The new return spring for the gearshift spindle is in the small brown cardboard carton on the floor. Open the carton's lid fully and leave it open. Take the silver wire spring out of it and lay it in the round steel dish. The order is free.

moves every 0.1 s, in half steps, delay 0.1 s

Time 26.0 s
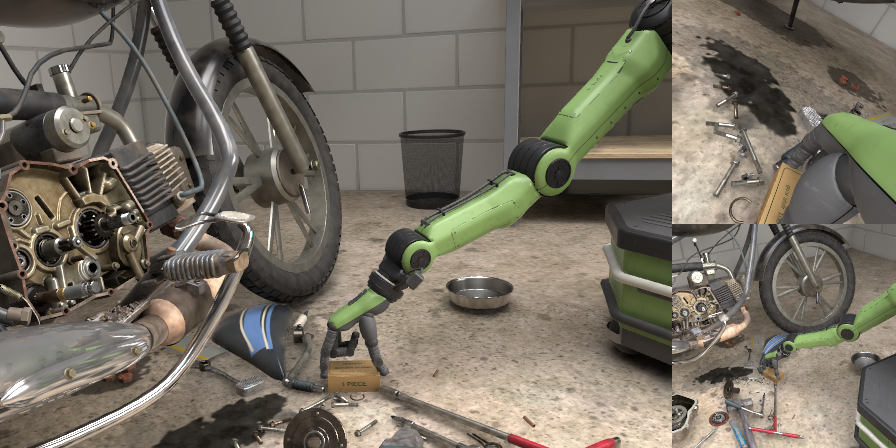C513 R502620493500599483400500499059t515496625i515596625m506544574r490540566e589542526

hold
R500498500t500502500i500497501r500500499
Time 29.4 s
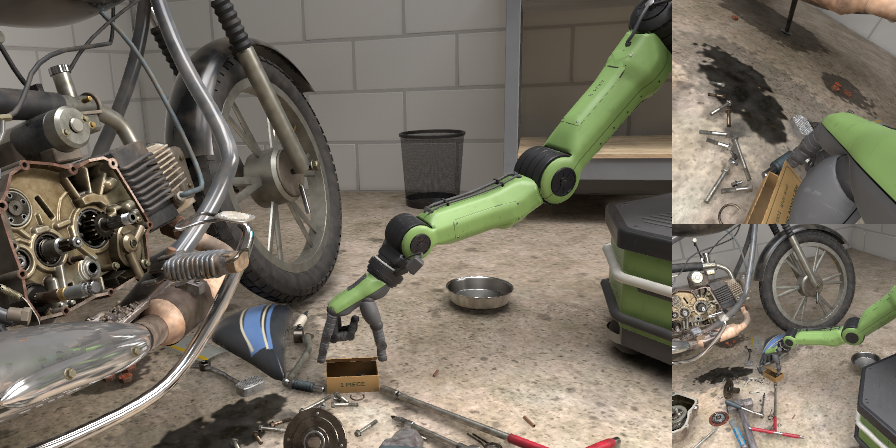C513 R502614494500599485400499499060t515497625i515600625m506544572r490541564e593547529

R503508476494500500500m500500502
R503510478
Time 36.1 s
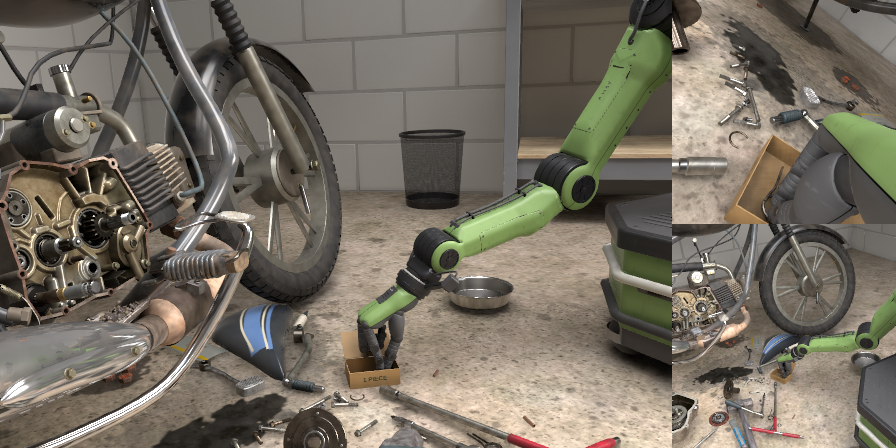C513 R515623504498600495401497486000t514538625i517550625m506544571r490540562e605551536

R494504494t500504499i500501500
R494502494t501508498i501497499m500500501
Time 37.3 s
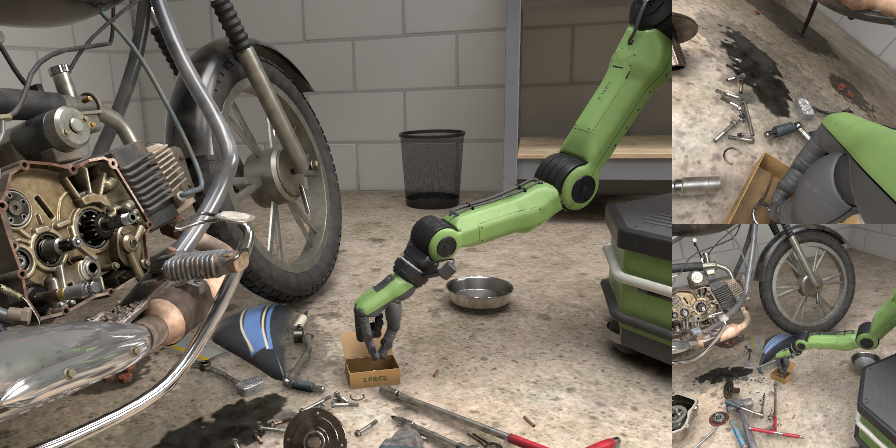C513 R514617502498600495401497487000t514541624i518552626m506544568r490541561e605551536

R498502500498504498500t501502499i500498499
R494506502492512496500t501496499i500504500m500500503r500499502
R494510502492514494500t501490500i499510501m500500505r500499505
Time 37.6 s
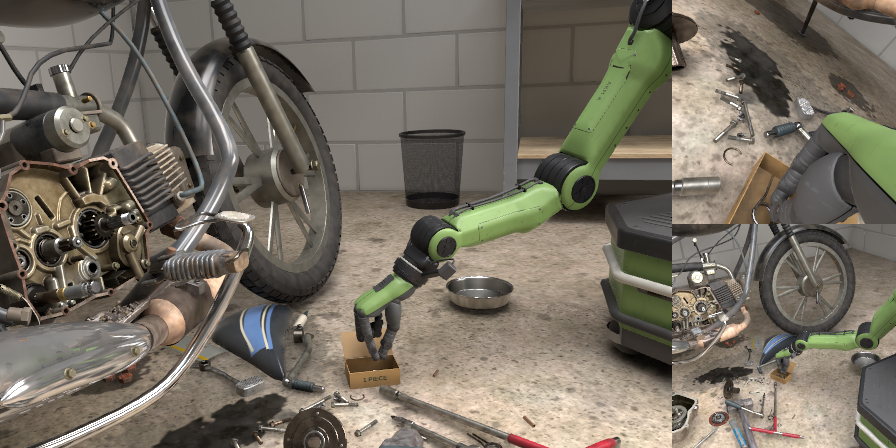C513 R513617502498600494401498488000t514541624i518552626m506544568r490541560e604551536

R496512502t501488500i499512500m500500506r500499505
R498514500498502500500t500491500i498509500
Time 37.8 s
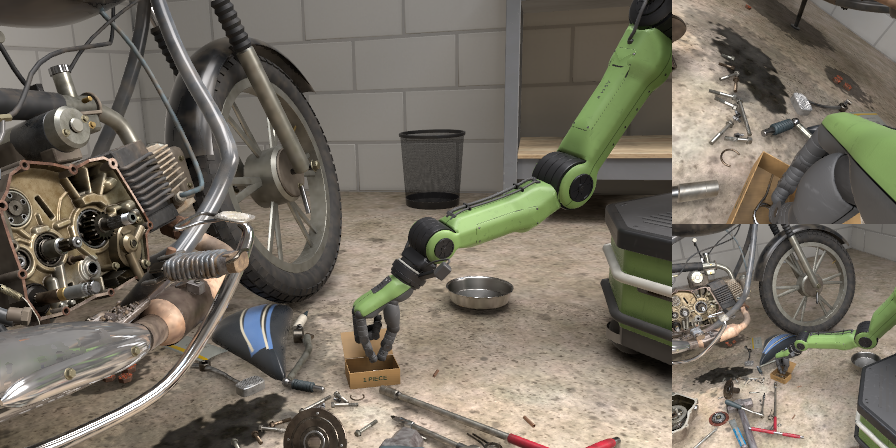C513 R513619502500600491400500494000t515536624i517558626m506544572r490540564e602550535

R500516500t500496500i499504499
R502516500i499501500
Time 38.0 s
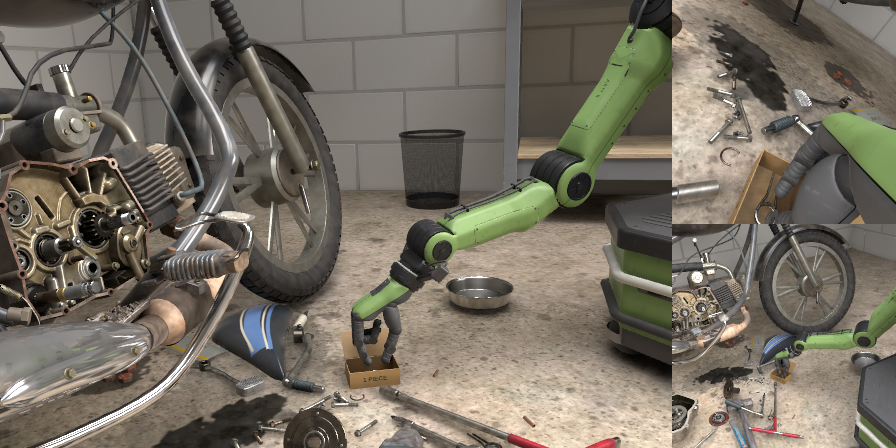C513 R513620502500600491400499494009t515530624i516564626m506544574r490540565e602550535

R500514500t500501500i499500500
R500514500
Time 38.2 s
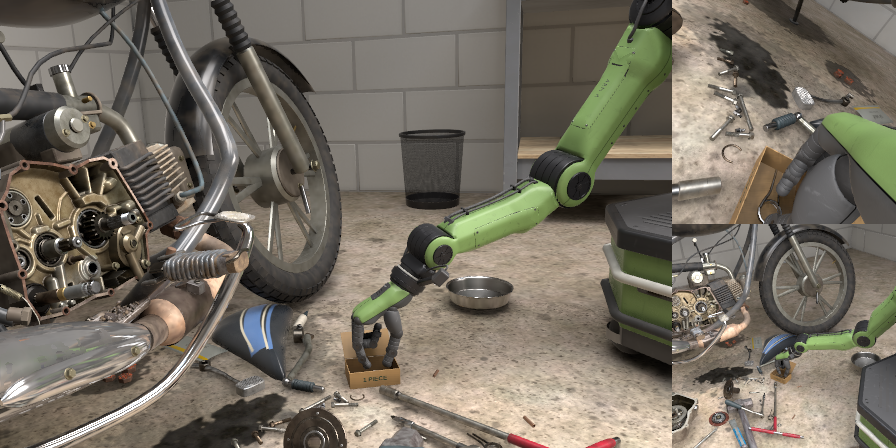C513 R513622502500600490400499494010t515529624i516564626m506544574r490540566e602549535

R500508500
R500504500
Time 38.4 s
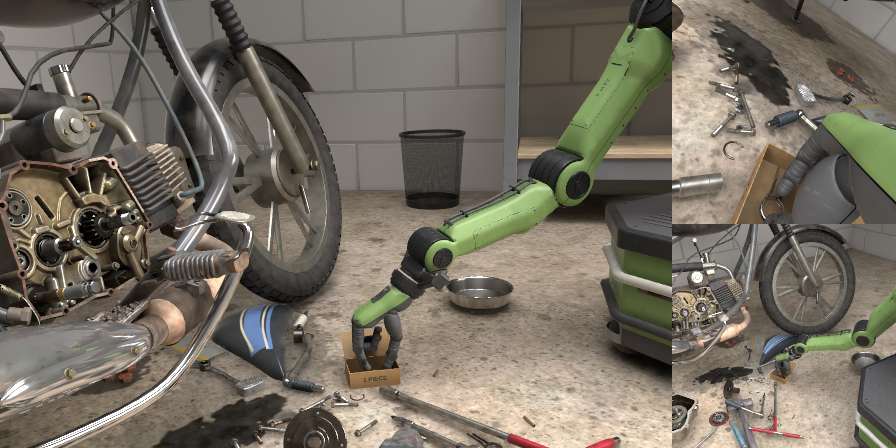C513 R513623502500600490400499494009t515530624i515564626m506544574r490540566e601549534

hold
hold
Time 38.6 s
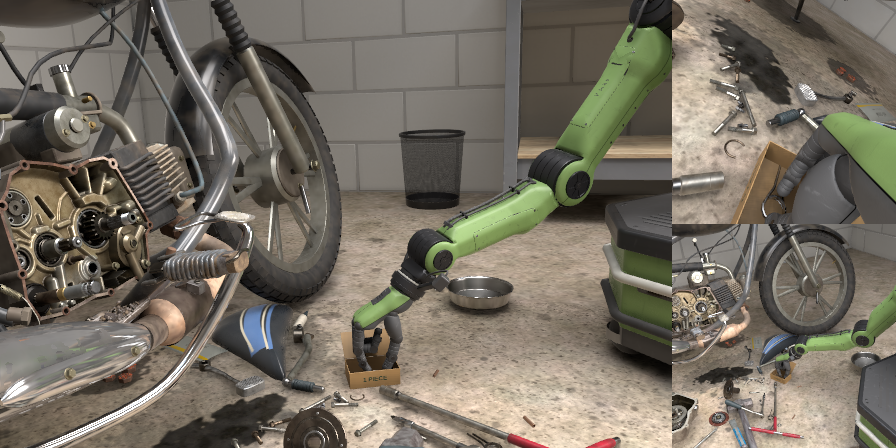C513 R513623502500600490400499494009t515530624i515564626m506544574r490540566e601549534

hold
Rt500503500i500496500
hold
Rt500503501i501496500
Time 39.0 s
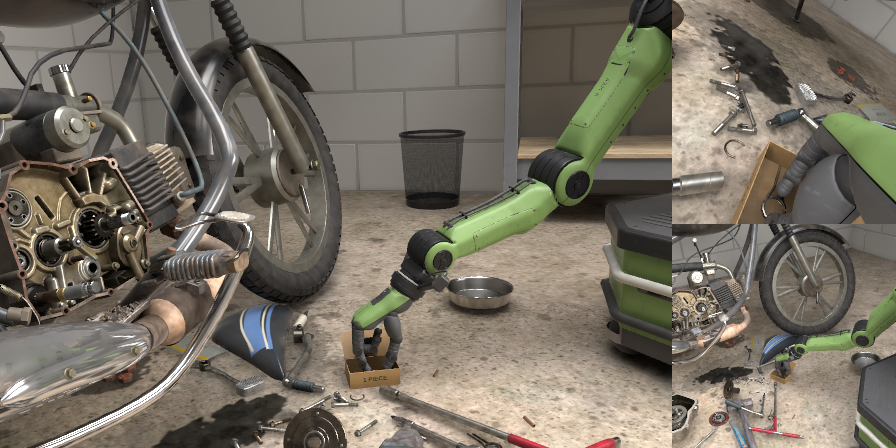C513 R513623502500600490400499494007t515532624i515563626m506544574r490540566e601549534

Rt500503501i500500499
Rt500503501
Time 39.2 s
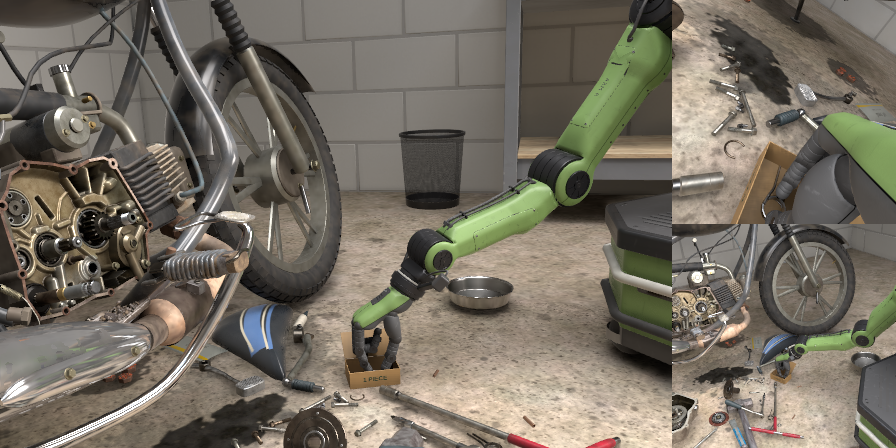C513 R513623502500600490400499494005t515533624i515561626m506544574r490540566e601549534

Rt500505500i500501500
Rt500506500i500502501
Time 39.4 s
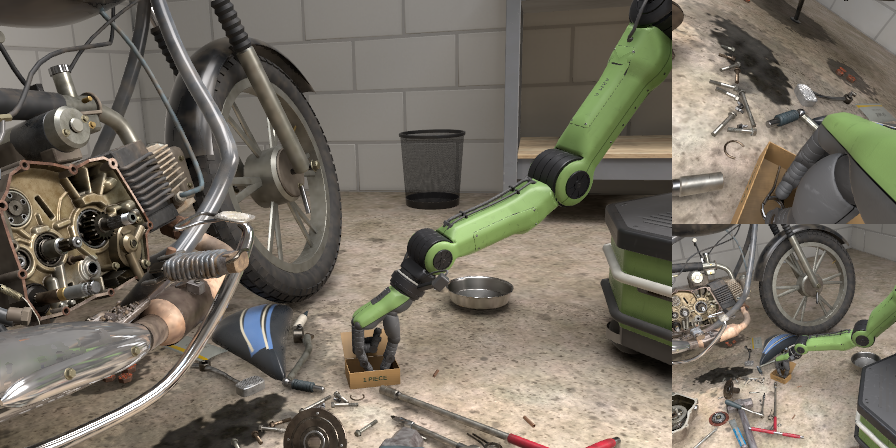C513 R513623502500600490400499494003t515534625i516561625m506544575r490540566e601549534

Rt500506499
Rt500506500
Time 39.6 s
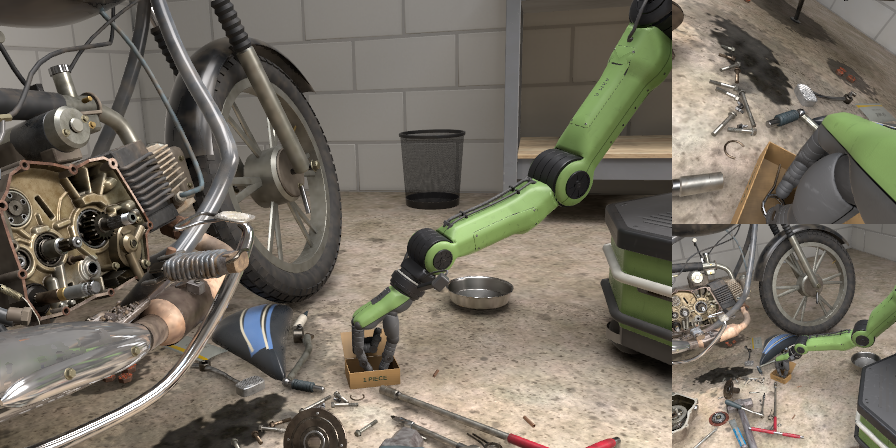C513 R513623502500600490400499494000t515538625i516562626m506544575r490540566e601549534

Rt500504499i500495499
Rt501508497i501490497m500500497r500500498
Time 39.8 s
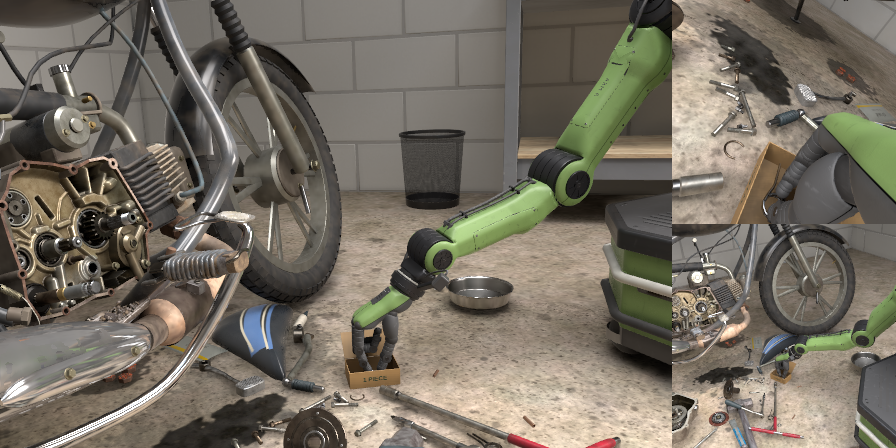C513 R513623502500600490400499494000t515540625i516562626m506544575r490540566e601549534

Rt501509496i502488497r500500497
Rm500500497
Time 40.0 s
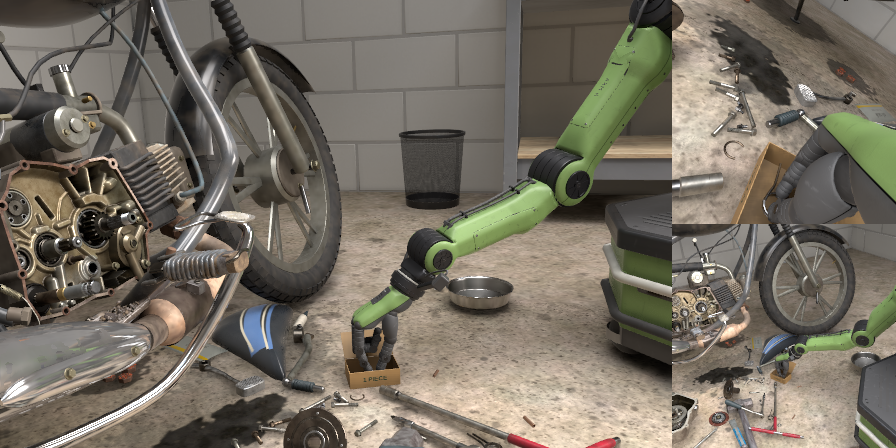C513 R513623502500600490400499494000t515540625i515561626m506544573r490540565e601549534

Rm500500497r500500497
R502500500m500500497r500500497
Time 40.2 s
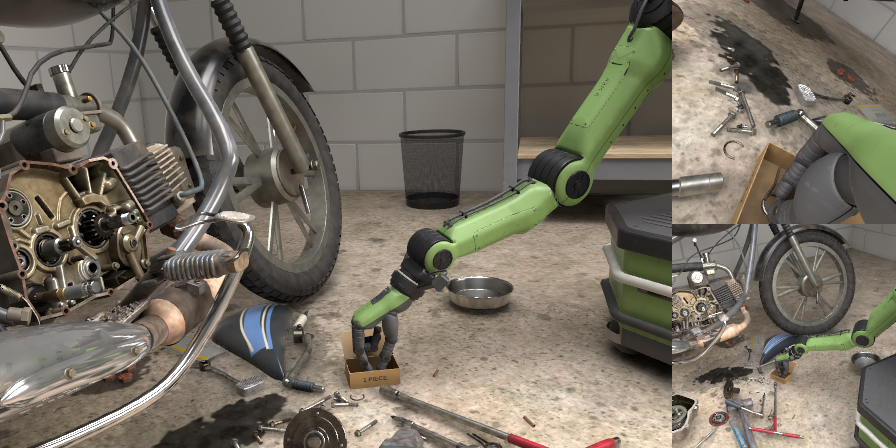C513 R513623502500600490400499494000t516540624i516560626m506544571r490540563e601549534

Rm500500497
R500498500t500509497i500491497m500500497r500501497
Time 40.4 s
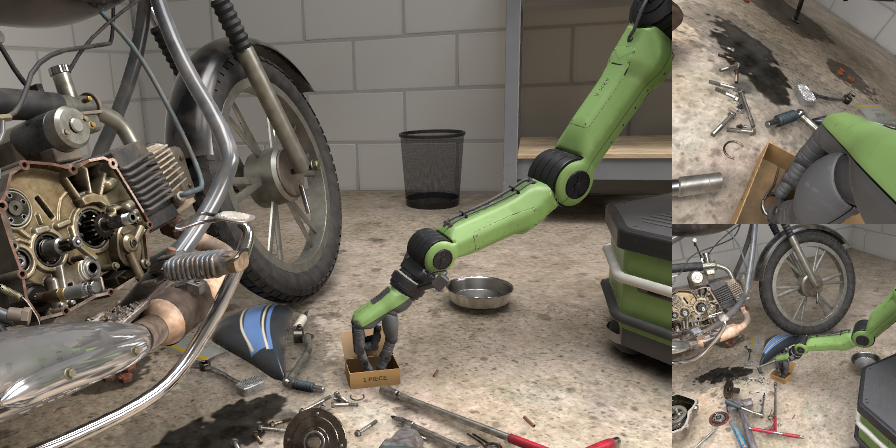C513 R513623502500600490400499494000t515540625i516560626m506544569r490540561e601549534

Rt500506498i500494498m500500497
Rt500505498i500495498m500500497
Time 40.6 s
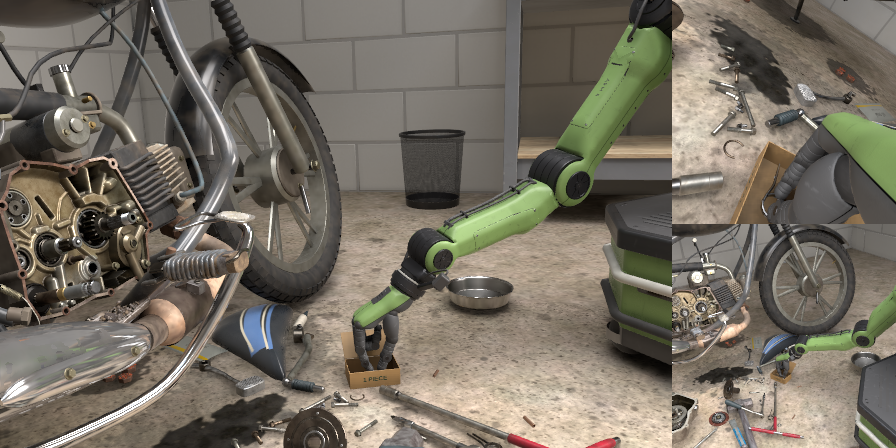C513 R513623502500600490400499494000t515540625i516560626m506544568r490541560e601549534

R500496498m500500499r500501500
R500494498r500500501
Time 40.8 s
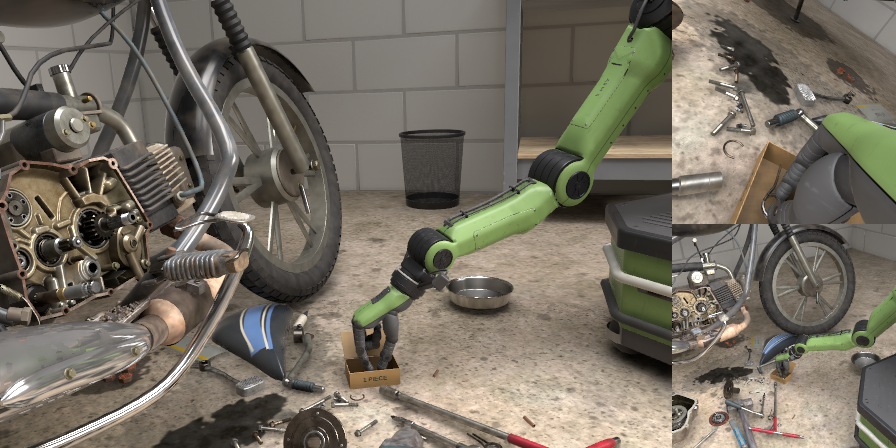C513 R513623503500600490400499494000t515539625i515560626m506544566r490541558e601549535

R500492500m500500501
R500486500
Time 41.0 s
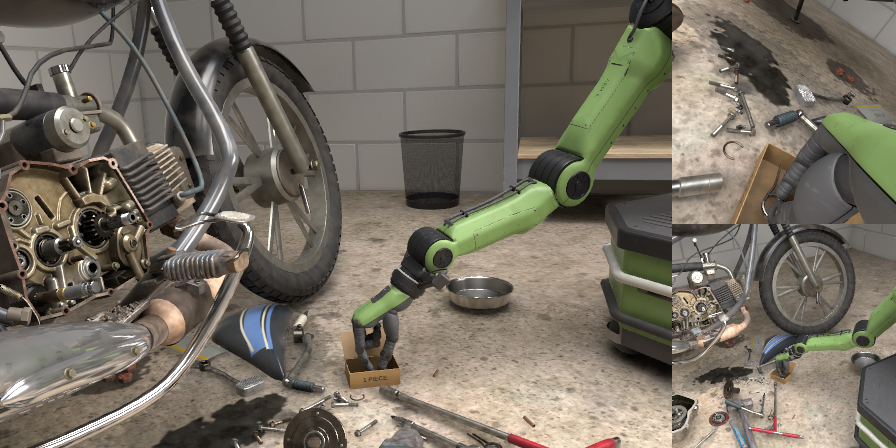C513 R513622502500600490400499494000t515539624i515560625m506544566r490542559e602549535

R500476500
R500464500
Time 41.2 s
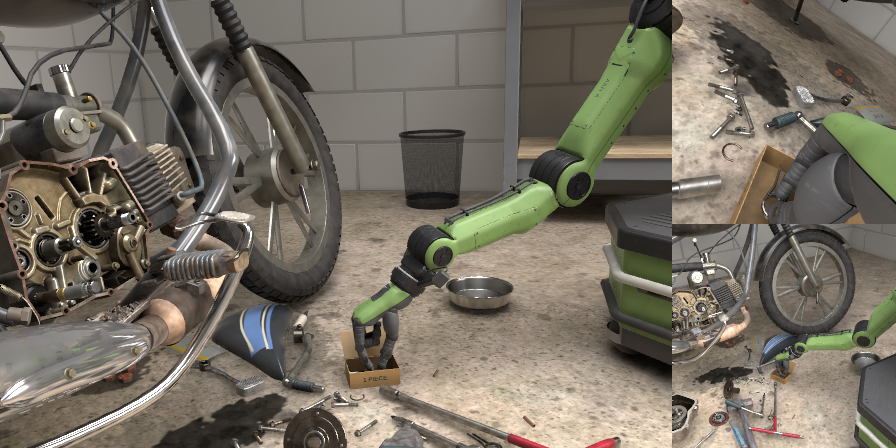C513 R513621502500600491400499494000t515539624i515560625m506544567r490541559e603550535

R500454500502500498500
R500452498
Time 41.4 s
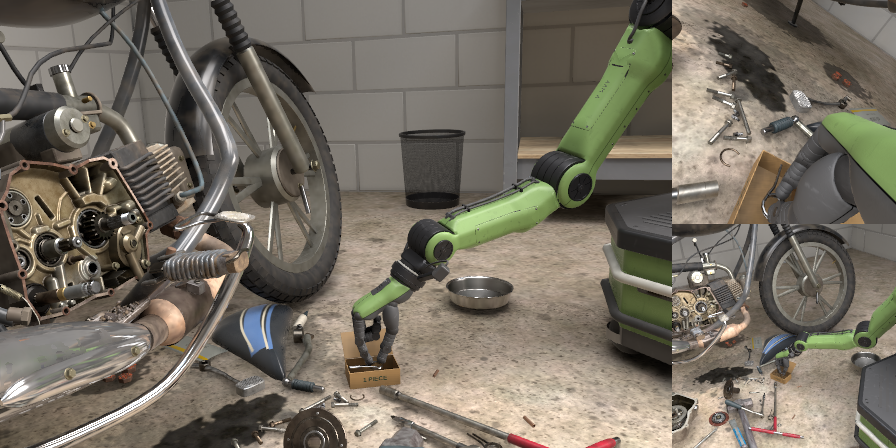C513 R513618502500600491400499494000t515539624i515560625m506544567r490541559e603550536

R500458498502500500500
R500472500
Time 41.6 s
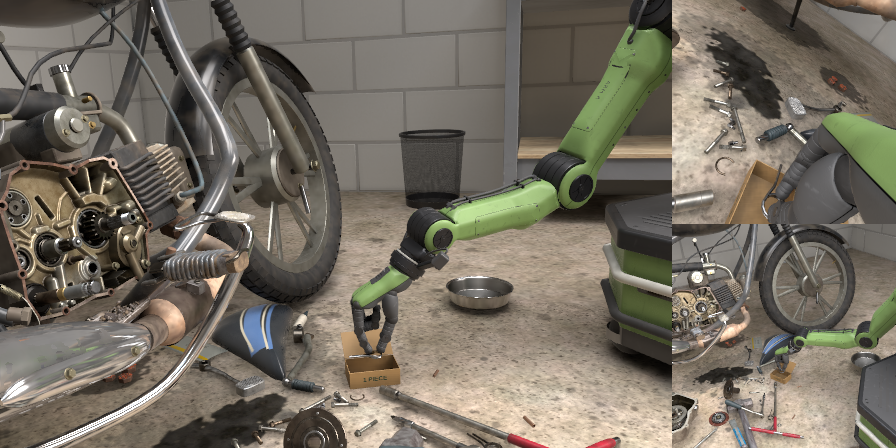C513 R513613502500600492400499494000t515539624i515560625m506544567r490541559e604551537

R500486500
hold
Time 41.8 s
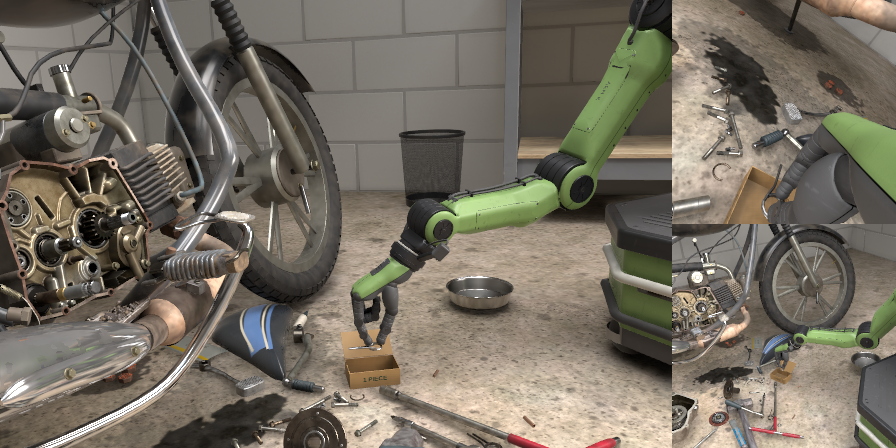C513 R513609502500600492400499494000t515539624i515560625m506544567r490541559e604551537

hold
hold
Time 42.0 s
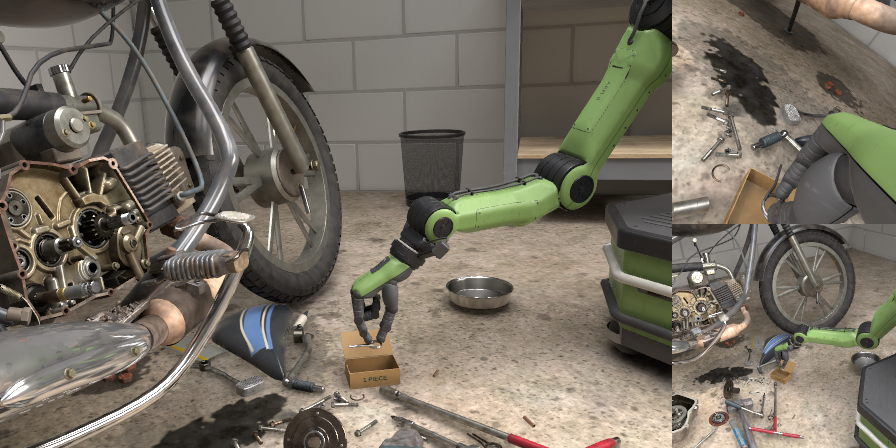C513 R513609502500600492400499494000t515539624i515560625m506544567r490541559e604551538

R504490504500504494500
R508482508503510486500
R511472516505516478500
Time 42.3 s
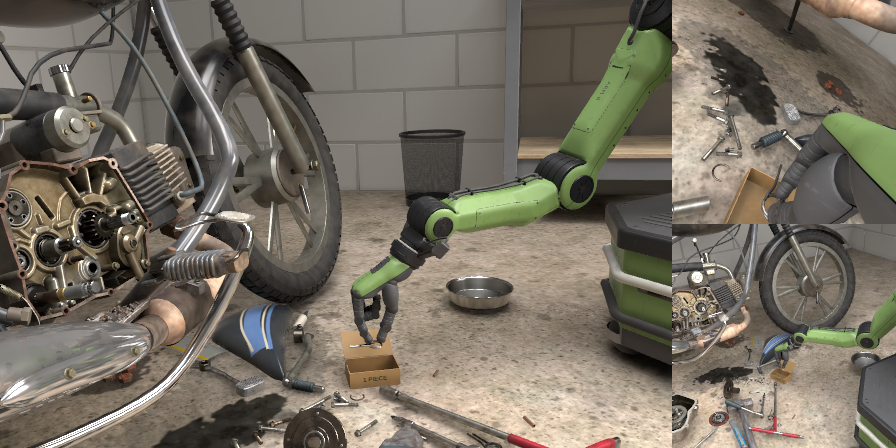C513 R513609503501600492400501495000t515539624i515560625m506544567r490541559e604551538

R517470525505520474500
R523470535505526474500
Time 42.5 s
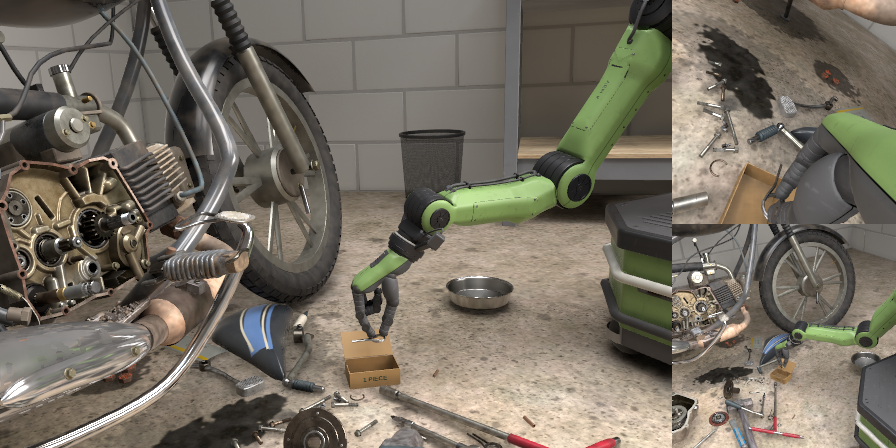C513 R515605505510599494401511502000t515539624i515560625m506544567r490541559e602550538

R528476543505530478500
R532482553505532482500m500500501r500500501
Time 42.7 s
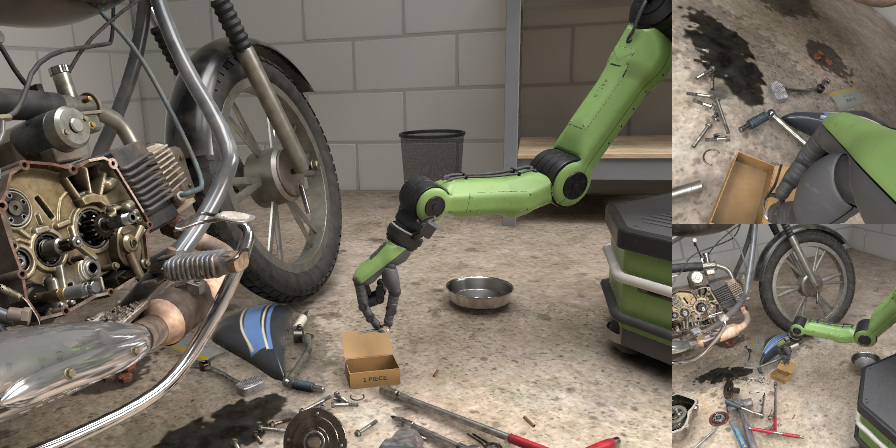C513 R518602508518598494403519512000t515539624i515560625m506544567r490541559e601549539

R536490563507532486500
R539494570506534490500t500506498i501494498
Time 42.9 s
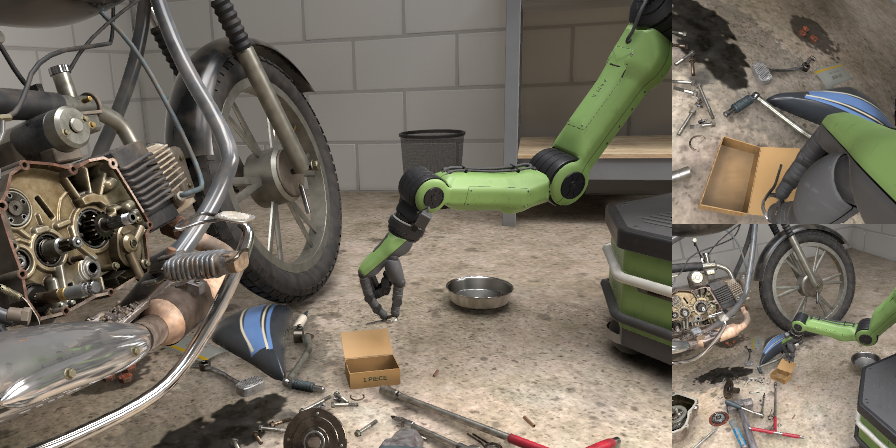C513 R521601513522597493405523520000t515539624i515560625m507544567r490541560e602550541

R545500574506536494500t500505499i501495499r500500499
R547502576506536498500t500506498i501494498m500500499
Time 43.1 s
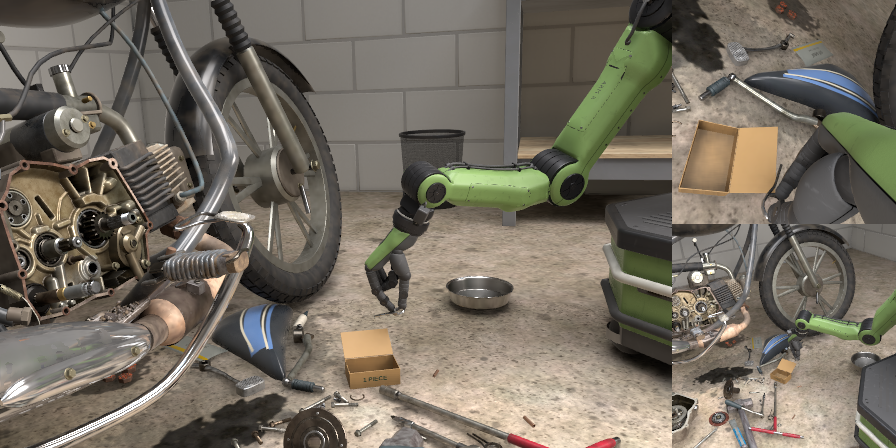C513 R526600521525597492410526535000t515539624i516560625m507544568r490541560e605552548

R549504578506536500500t501507498i501493498
R551504580506536504500t501506498i501494498r500501499
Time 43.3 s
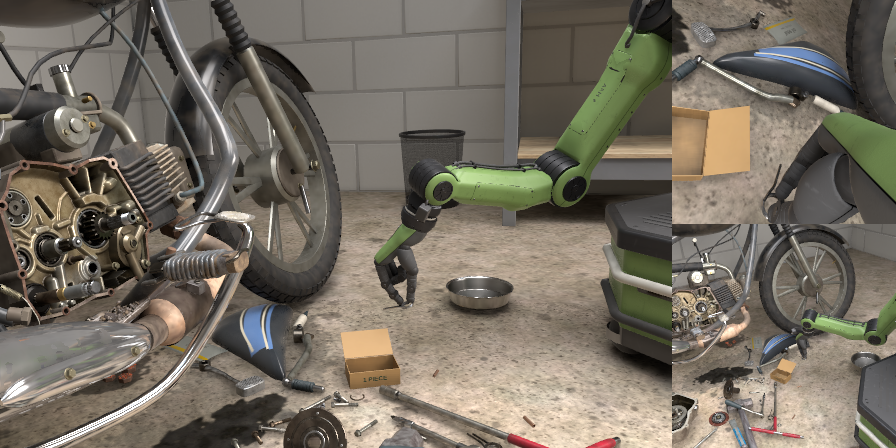C513 R530600527524597491414526544000t515539624i516561626m507544567r490541559e607553551

R555504580508536506500t500505499i500495499
R561502582508534510500
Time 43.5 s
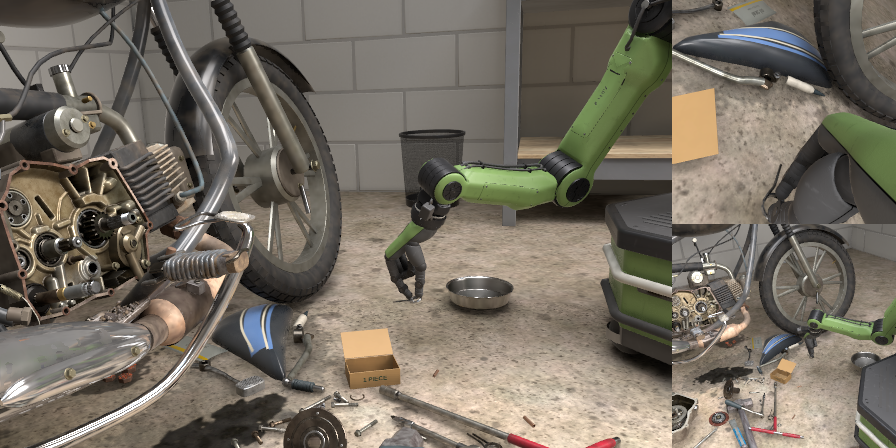C513 R536601537520597490422522558000t515539624i516560625m507544567r490542559e614554562

R565500580508534512500r500499501
R571498581507532514500m500500501
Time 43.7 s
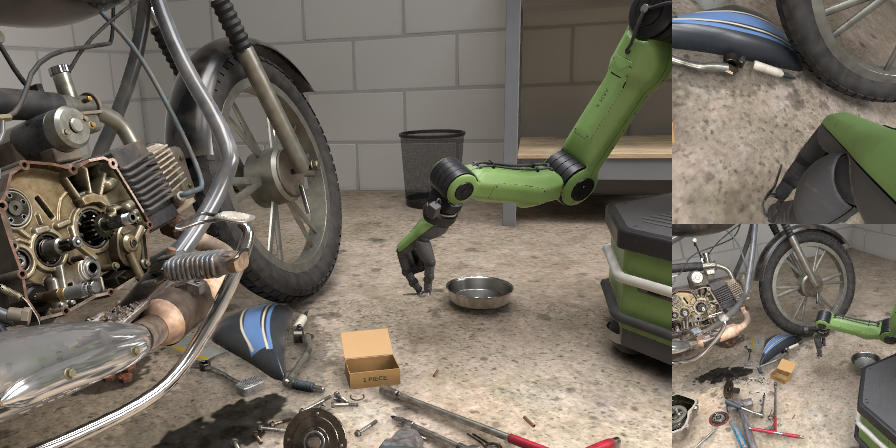C513 R542601545515598490429518568000t515540625i515560626m507544567r490542559e620554570

R575498579505532516500t501506498i501494498
R579496575505530518500t501507498m499500500
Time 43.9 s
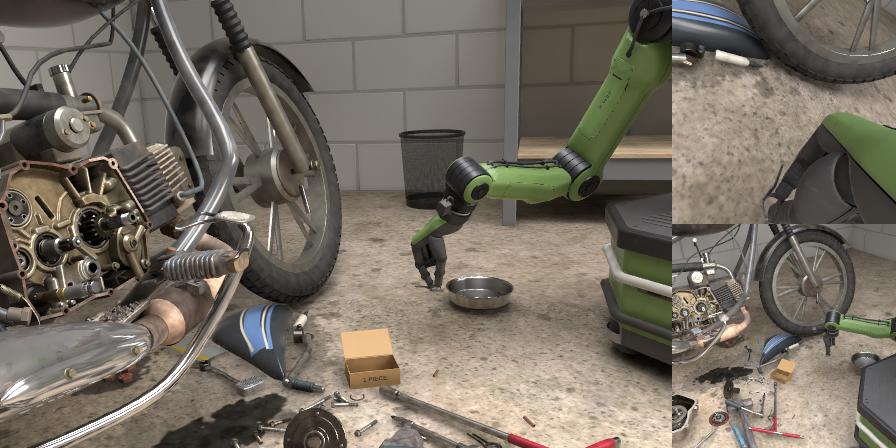C513 R548601552511599491434514574000t515540625i515560626m507544567r490541559e624554575

R583496571503530516500t501508497i501492497m500500498r500501499
R583502569503528516500t501509497i501491497m500500497r500501498
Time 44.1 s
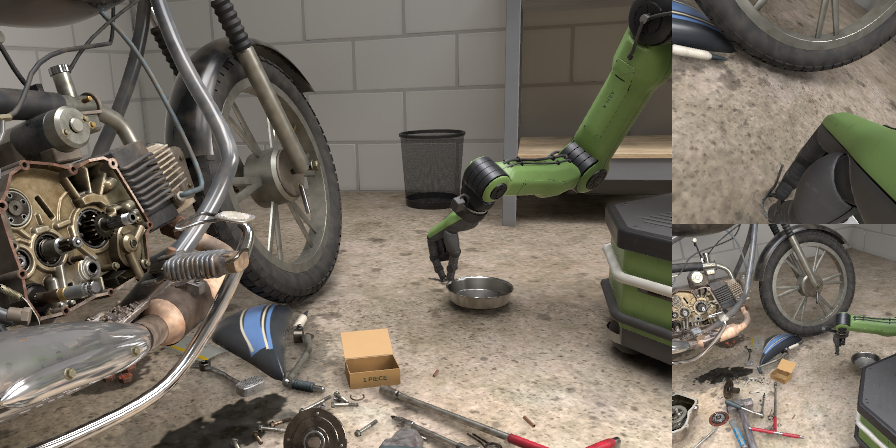C513 R557600561501600492444507582000t515540625i516560626m506544567r490541560e634549589

R581510571501528514500t501510496
R571524575502528510500t501509497m500501498r500501498
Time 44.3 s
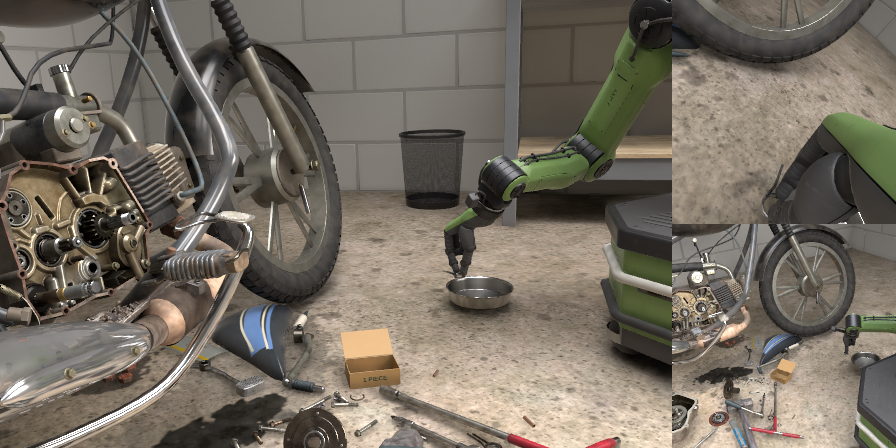C513 R566601569495600493452504588000t515539625i516560625m507544565r490542558e641543597

R559534574504526506500t501506498i501495498m500500499
R544536566504522502500t501505499i501496499m500500501r500500501
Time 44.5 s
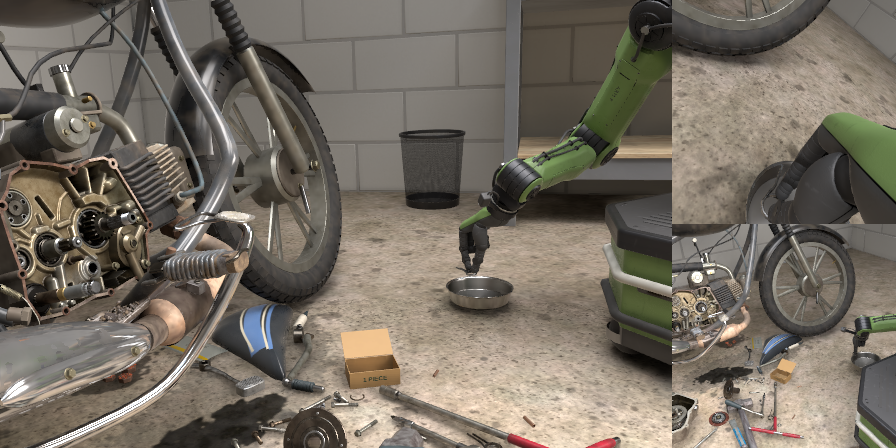C513 R573604576491599494461502592000t515539624i516560625m507545564r490543557e645539603

R528530551504518500500m500499502r500499502
R515518529504510498500m500499503
